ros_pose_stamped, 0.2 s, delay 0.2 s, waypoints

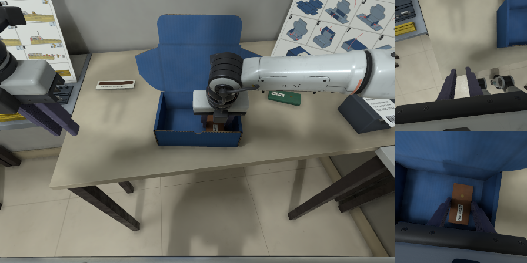R 520 -56 823, 31 -1 -95, -1 -100 0, 55. L 394 285 963, 13 0 -99, 4 -100 0, 26. Base. Head 0 54. Camera 143 0 1296, 59 0 -81, 0 -100 0
right_pose: {position: {x: 0.5196, y: -0.0555, z: 0.8225}, orientation: {x: 0.988, y: -0.007, z: 0.156, w: 0.003}}
right_gripper: {position: 0.0552}
left_pose: {position: {x: 0.3938, y: 0.2853, z: 0.9629}, orientation: {x: -0.998, y: -0.018, z: -0.066, w: 0.001}}
left_gripper: {position: 0.0261}
base: {forward: 0.0000, left: 0.0000, turn_left: 0.000}
head: {pan: -0.001, tilt: 0.941}

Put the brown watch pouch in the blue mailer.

right_pose: {position: {x: 0.5196, y: -0.0557, z: 0.8230}, orientation: {x: 0.988, y: -0.007, z: 0.156, w: 0.003}}
right_gripper: {position: 0.0693}
left_pose: {position: {x: 0.3939, y: 0.2853, z: 0.9629}, orientation: {x: -0.998, y: -0.017, z: -0.064, w: 0.002}}
base: {forward: -0.0003, left: 0.0000, turn_left: 0.000}
head: {pan: -0.006, tilt: 0.941}
